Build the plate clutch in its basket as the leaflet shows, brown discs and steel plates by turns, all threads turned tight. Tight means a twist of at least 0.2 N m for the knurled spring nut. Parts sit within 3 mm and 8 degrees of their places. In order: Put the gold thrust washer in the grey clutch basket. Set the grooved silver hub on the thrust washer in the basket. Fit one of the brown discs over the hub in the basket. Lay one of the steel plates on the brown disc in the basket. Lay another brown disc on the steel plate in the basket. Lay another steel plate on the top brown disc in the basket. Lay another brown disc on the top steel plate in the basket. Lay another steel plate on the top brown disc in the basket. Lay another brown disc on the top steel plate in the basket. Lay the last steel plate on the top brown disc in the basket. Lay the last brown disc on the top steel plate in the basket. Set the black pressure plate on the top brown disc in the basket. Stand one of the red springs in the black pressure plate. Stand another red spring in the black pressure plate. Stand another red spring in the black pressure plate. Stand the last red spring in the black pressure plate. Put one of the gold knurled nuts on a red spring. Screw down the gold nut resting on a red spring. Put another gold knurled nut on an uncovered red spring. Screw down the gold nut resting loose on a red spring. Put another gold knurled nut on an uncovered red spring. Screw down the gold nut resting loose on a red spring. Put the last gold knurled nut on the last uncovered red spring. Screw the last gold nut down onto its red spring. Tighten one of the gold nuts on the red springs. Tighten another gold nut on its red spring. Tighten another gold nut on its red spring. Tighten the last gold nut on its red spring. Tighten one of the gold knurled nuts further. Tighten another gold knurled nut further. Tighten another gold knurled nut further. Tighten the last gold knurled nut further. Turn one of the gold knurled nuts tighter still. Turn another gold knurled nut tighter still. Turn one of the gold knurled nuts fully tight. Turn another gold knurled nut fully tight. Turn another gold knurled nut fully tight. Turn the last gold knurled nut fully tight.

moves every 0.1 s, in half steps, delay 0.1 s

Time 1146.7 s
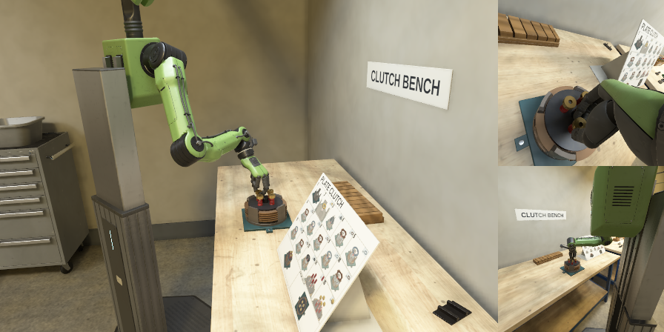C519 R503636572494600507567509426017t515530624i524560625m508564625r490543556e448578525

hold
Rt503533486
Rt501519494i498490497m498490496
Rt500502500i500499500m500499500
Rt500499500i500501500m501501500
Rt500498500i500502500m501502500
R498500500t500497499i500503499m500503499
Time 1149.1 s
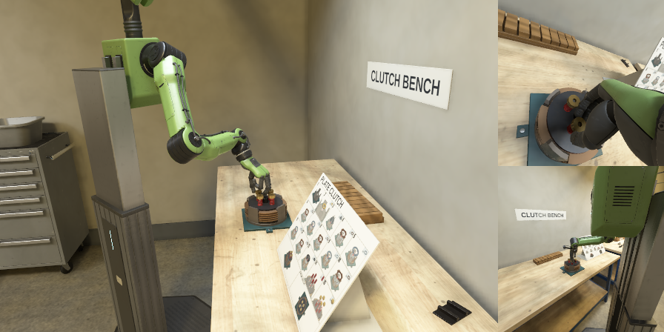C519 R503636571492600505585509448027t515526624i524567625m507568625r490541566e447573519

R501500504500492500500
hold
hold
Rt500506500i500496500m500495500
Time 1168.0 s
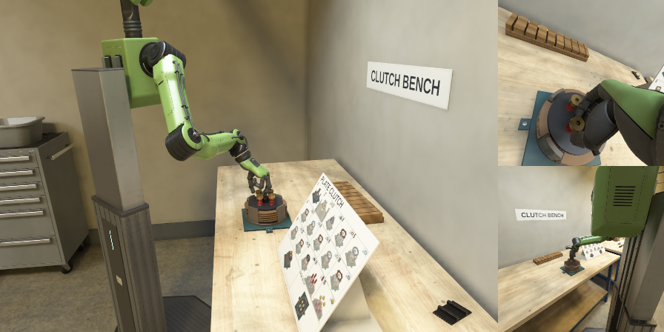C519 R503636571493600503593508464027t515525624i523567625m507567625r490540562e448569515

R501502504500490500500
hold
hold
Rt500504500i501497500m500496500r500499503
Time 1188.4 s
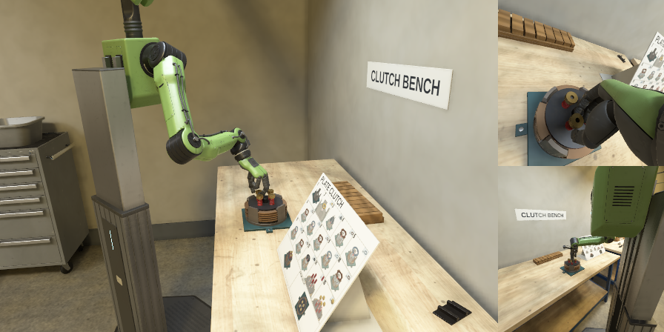C519 R501636571492600505581510442022t515530624i526570626m507564624r490543556e446574519

R505500503500496500500
R511500503500490498500
R509500504501480498500i500498500
R505500505501472498500i500500499m499499500
R501500506500468498500i501500500
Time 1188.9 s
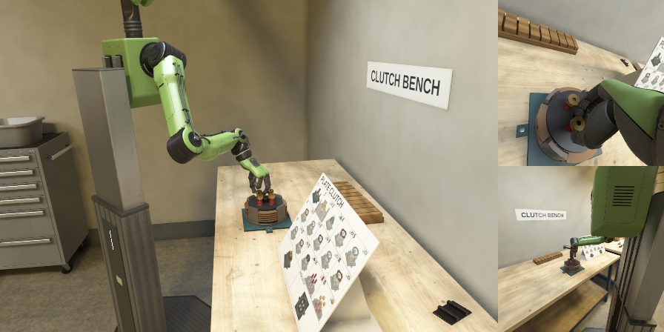C519 R502636571492600505585509448023t515528624i525568626m507563624r490543556e447573518

R501500506500468498500t501502499i501501500m500499500
R501500506500474498500
R501502506500480498500t500501499i501502500
Ri502503500
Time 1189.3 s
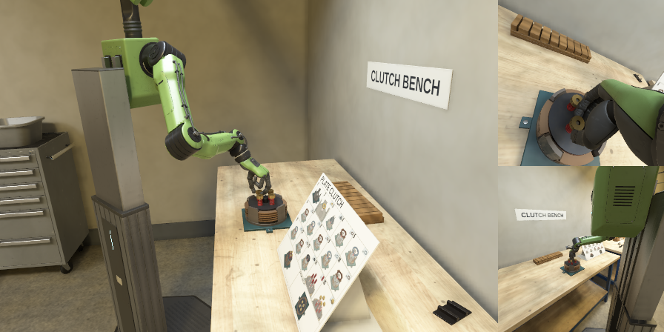C519 R502636571493600503594508466021t516529623i525566625m507563624r490543556e448569514

R501502506502496500500m500499499
Rt500502500
Rt500507499i498497500m499498500r500498509
Rt501517495i497492498m499494498r500498507
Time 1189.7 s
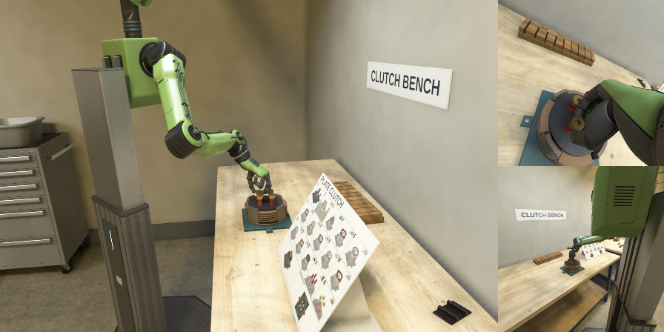C519 R503636571493600503595507471021t516528623i525566625m507563623r490543556e448567513

Rt502525491i497488496m499490496r500500502
hold
Rt504524491i499489497m500490496r500500497
Rr500501497
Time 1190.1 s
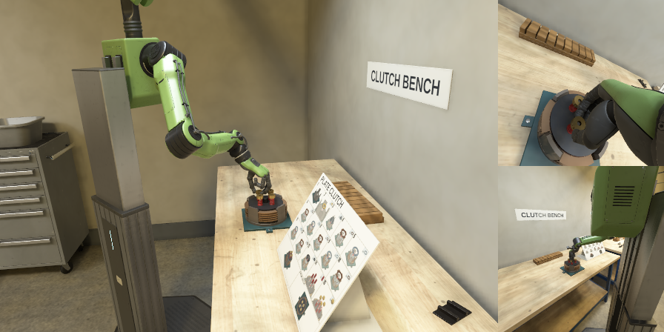C519 R503636571493600503595507471018t515530623i523564624m506561623r490542561e448568513

hold
Rt503524491r500501497
hold
R497502505t504530488i498486495m499487495
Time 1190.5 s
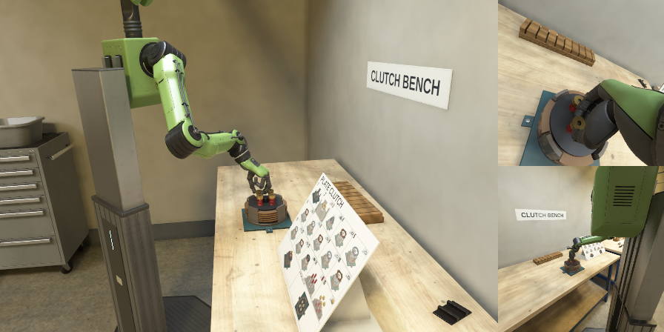C519 R503636571493600503595507471017t515531623i524564625m506562623r490543557e448568513

R491502506500500502500t504531487i498485495m499486495
R489502507t504532486i497483494m500484493
Ri497481494
R494500508t504529487m500483493
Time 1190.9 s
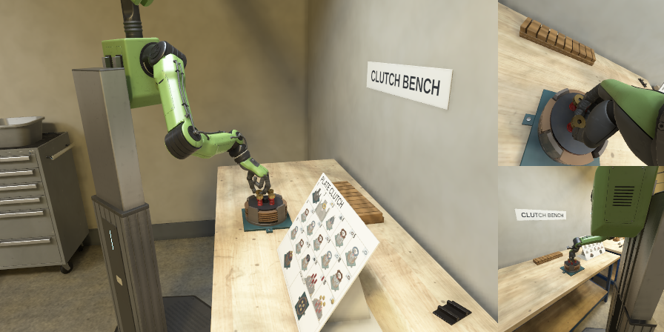C519 R502636571492600503595508471016t515533623i524566625m505562624r490543556e448568513

hold
hold
R494502508i496479492
hold
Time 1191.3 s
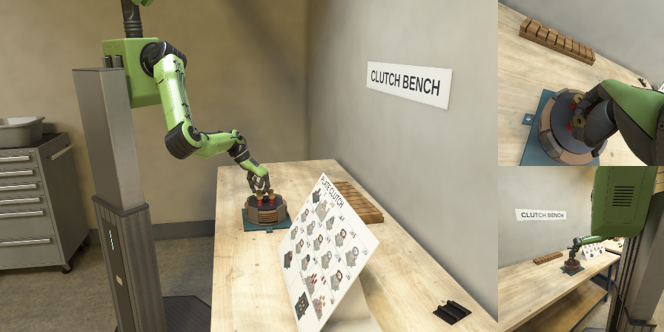C519 R502636571492600503595508471015t516534623i525567625m505561624r490543556e448568513

R496502507500502502500
R496502507500508502500
R496502509502512501500
R495502512502514501500
R493502512
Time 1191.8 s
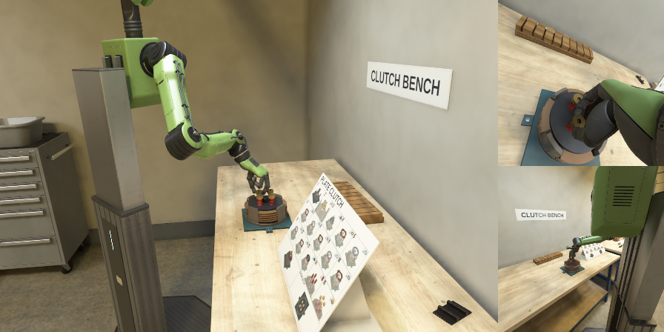C519 R502636571492600503594508466015t515534623i526566625m505561624r490543556e447569514

R493502512500504502500
hold
hold
R496502509502506501500
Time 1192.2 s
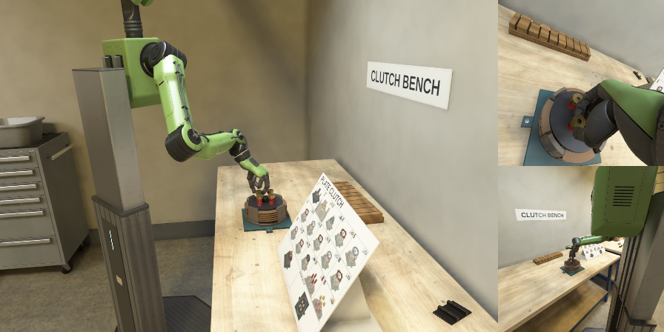C519 R502636571492600503592509462015t514534623i526566625m505561624r490543556e447570515

R498502509502512501500
R497502511502514501500
R497502513502512501500
R497502513t507528487i495479492m501483491
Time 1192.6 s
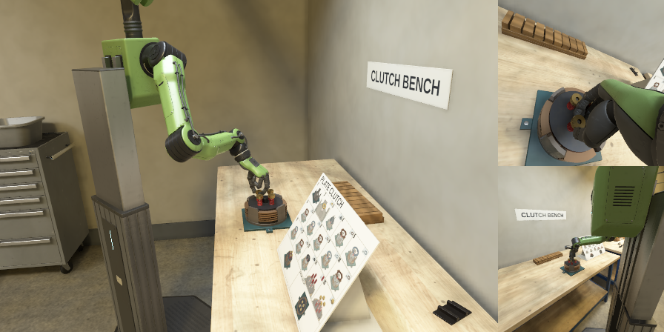C519 R502636572492600504590509457015t513534623i526566625m505561625r490543556e447572517

hold
hold
hold
R497502511500506502500
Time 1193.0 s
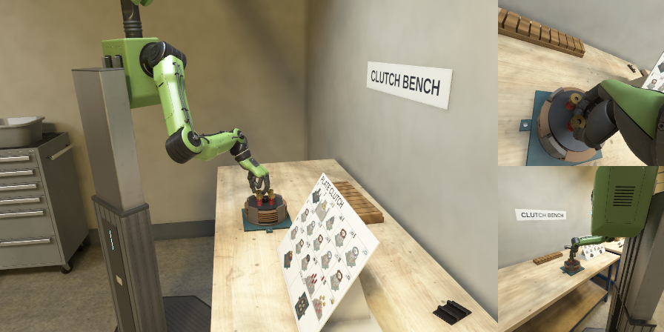C519 R502636571492600505588510454015t514534623i526565625m507562624r490543556e447572517

R498502509500512502500
R499502513502514501500t508529487m498483492
R498502517502512501500
hold
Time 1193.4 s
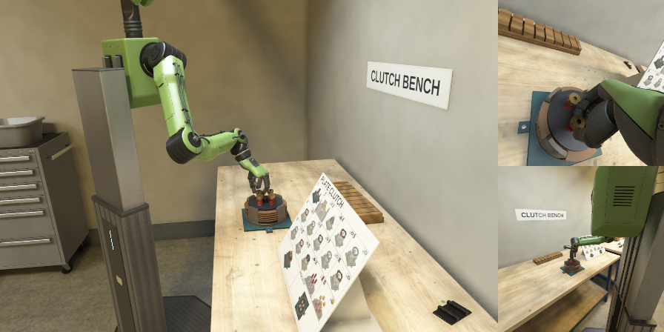C519 R502636571492600505585510448015t513534623i526565625m506562624r490543556e447574519

hold
Rt511529487m502482491
hold
R497502513502502500500
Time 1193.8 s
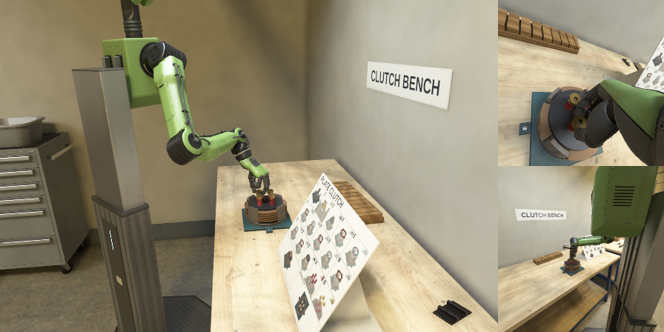C519 R502636572491599505584510446015t512534623i526565625m505562624r490543556e447575520

R500500515502506500500t505530486i495482494m498484493
R501500514502512500500
R502500516502514501500
R500500518502512501500
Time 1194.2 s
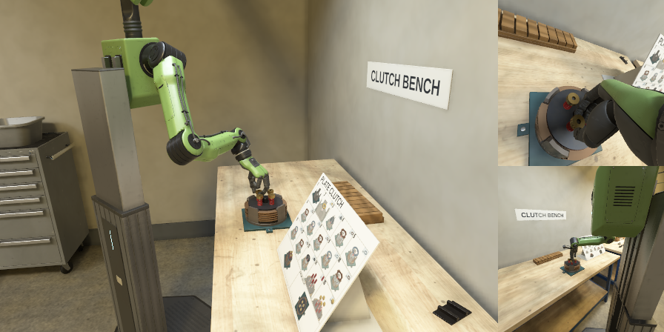C519 R502636571492599506581510443015t512534623i524566625m507562624r490543556e447575521

hold
Rt509529487m499482492
hold
hold
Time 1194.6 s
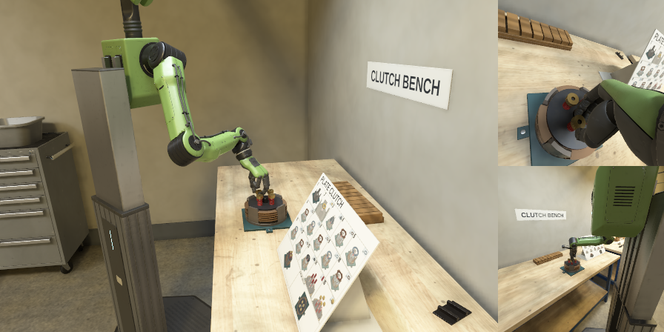C519 R502636572491599506578510438015t510534622i524566625m507563624r490543556e447577522

R501502512502506500500
R500502510502512500500
R501502514502514501500
R502502518502512501500t511529487m498482492
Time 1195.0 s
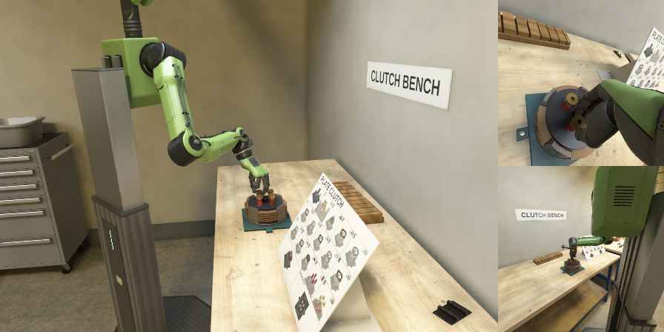C519 R502636572492599506575510435015t510534622i524566625m507563624r490543556e447577523

hold
hold
hold
hold
R501500504500500500500
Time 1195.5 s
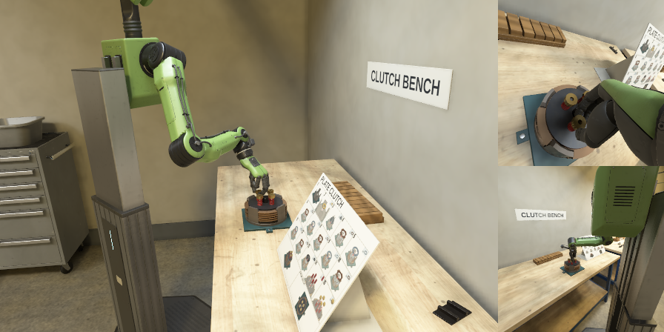C519 R502636572492599507572511431015t509535622i524566625m506563624r490543556e447578525

hold
hold
R500500508t513530486
hold
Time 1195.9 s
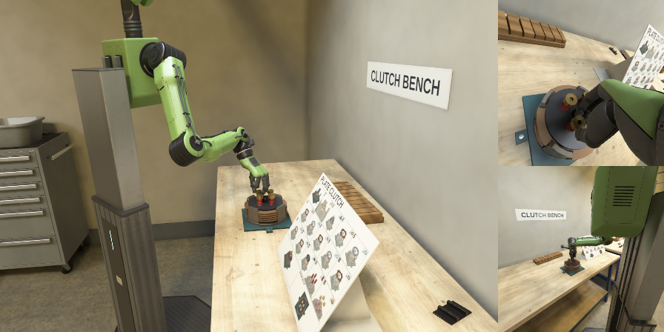C519 R502636572492600506572510432015t510534623i524565625m506562624r490543556e447578524

R500500502500500500500
hold
hold
hold
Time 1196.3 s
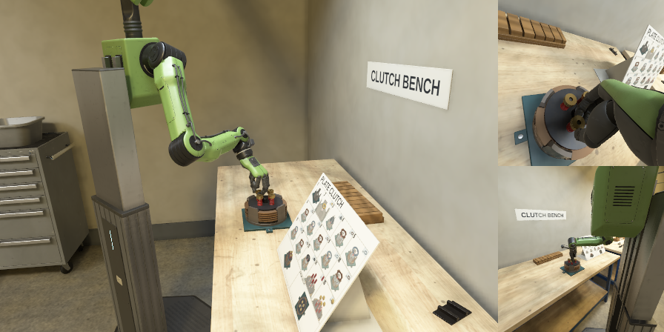C519 R502636571492600506573510432015t511533623i524565625m506561624r490543556e447577524

R500500500500500500500
hold
hold
hold
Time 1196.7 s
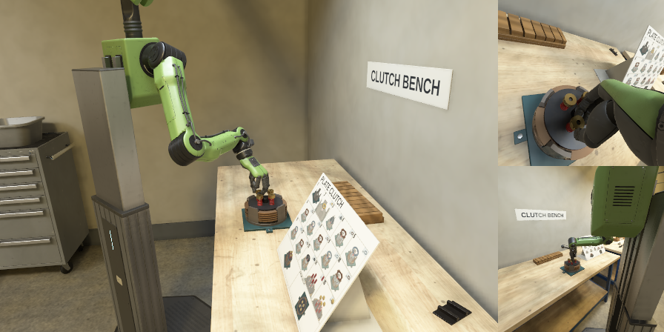C519 R502636571492600505573509433015t512533623i524565625m506560624r490543556e447577523

Rt511528488i498484495m499487494
Rt505513496i499493498m500494498
Rt500499500i500501500m500501500
Rt500498500i499502500m500502500
Rt500498500i499503500m500503500
Rt501498500i500503500
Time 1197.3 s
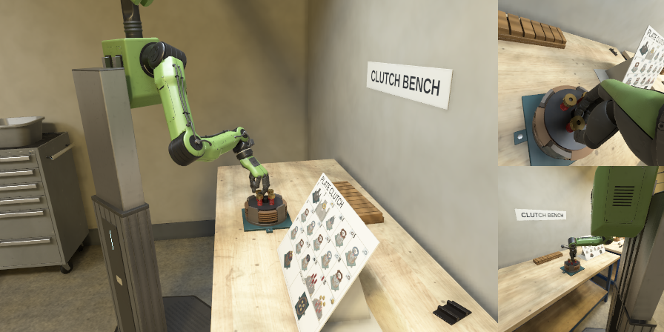C519 R502636571492600505573509432019t511531623i524567625m506562624r490543556e447577523

Ri500502500m500502500
Ri500499500
Ri500497500m500502500
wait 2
R502500500500498500500
R502500500501494498500
R502500500501484498500
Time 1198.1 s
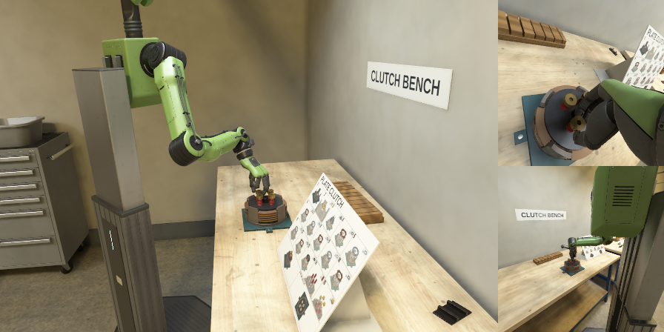C519 R502636571492600505573509432023t512529623i524567625m506566624r490543556e447577523

R502500501501476498500m500499500
R502500501500470498500
R500500502500466498500
R500500502500468498500t500501499
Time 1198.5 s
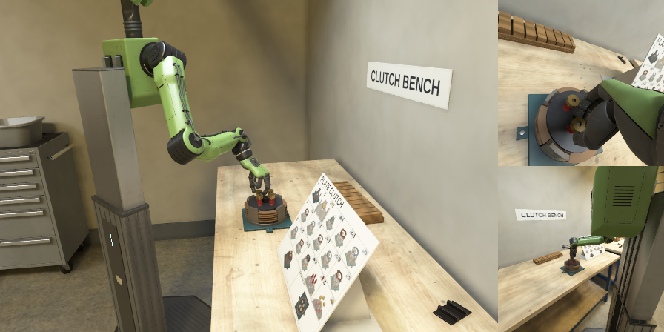C519 R503636571492600505583509445023t512528623i524566625m506565624r490543556e447574520

R500500502501472498500
R499500502501478498500
R499500504500484500500
R499502504500490500500
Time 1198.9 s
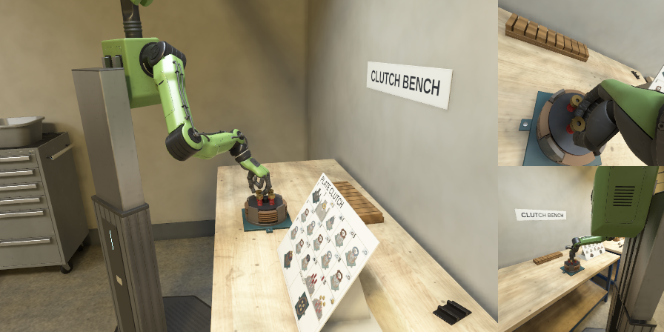C519 R503636571493600504592508462023t512528623i523566625m506565624r490543556e448570515

R500502502500496500500t500501500
hold
Rt500502500
hold
R501502504t500502499
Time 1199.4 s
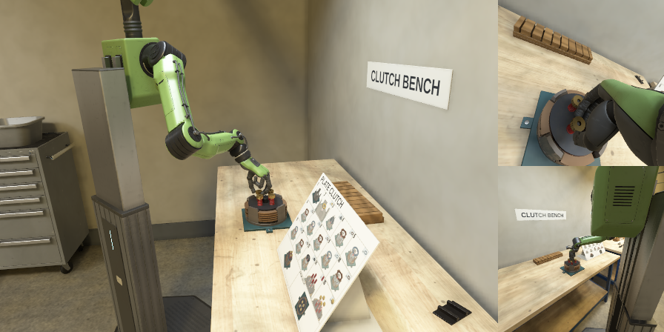C519 R503636571493600503594508466022t512528623i523566625m506565624r490543556e448569514

R501502506t503498501i501501500m500498501r500498510
R501502506t503497501m500497501
Rm500496501
Rt502504500i500499500m500499499r500500502
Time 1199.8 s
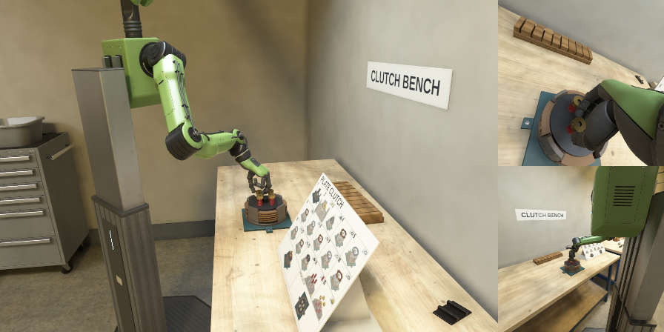C519 R503636572493600503594508466023t514526624i523565625m506564625r490540565e448569514

Rt502515497i499494499m500494497r500500498
Rt503525492i499489497m500490495r500500497
Rt503525491i499489496m500489495r500500497
Rt503526491i498488496m499487495r500500497
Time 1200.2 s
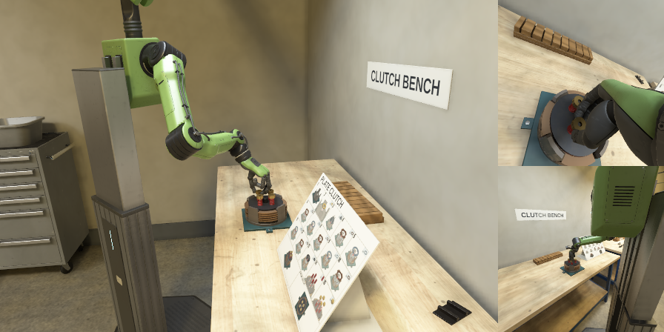C519 R503636572493600503594508466018t515530623i524563625m506563625r490541563e448569515

Rt503525491r500500497
hold
Rr500501497
hold
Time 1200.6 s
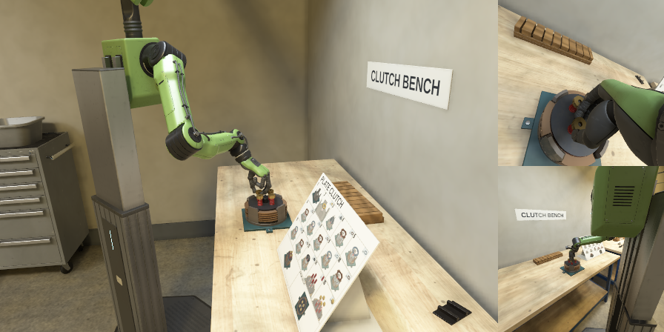C519 R503636572493600503594508467017t514530624i523563624m505562625r490541560e448569515

R499502502t504529488i499486495m500486493r500501497
R493502506500500502500t504532486i498485495m500484493
R487502507i498484495r500501498
Ri497483494m500483492
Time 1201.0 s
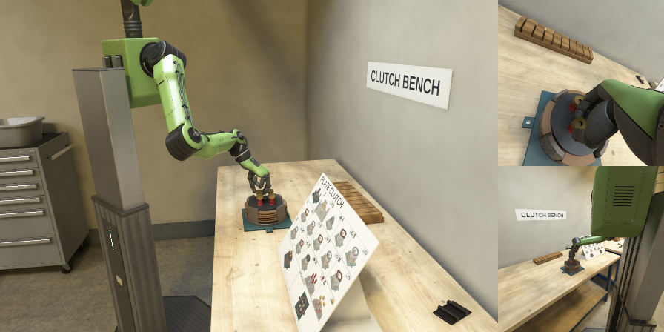C519 R502636572492600503594508467017t514532623i524564625m505563625r490542557e448570515

Rm500481491r500501499
hold
hold
hold
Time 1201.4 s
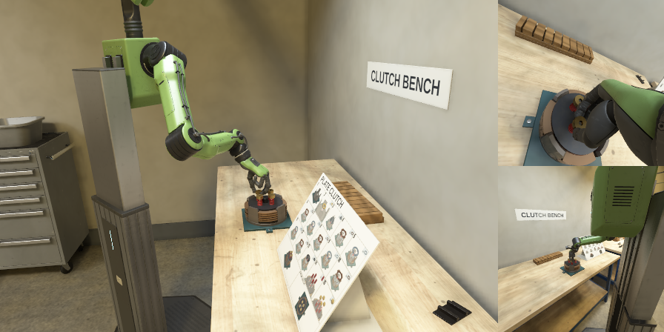C519 R502636572492600503594509467016t514533623i523564625m504564625r490543556e447570515

R493502504500508502500
R494502501500514502500
R493502504500516502500
R491502504500514502500
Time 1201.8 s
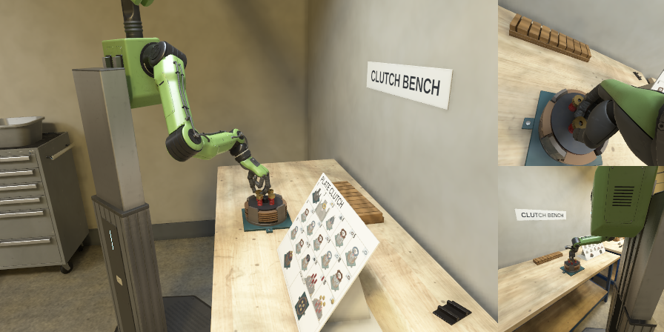C519 R502636572492600504592509461016t513532623i523564625m504564625r490543556e447571516

hold
R491502504500504502500
hold
Rt507529488i497481493
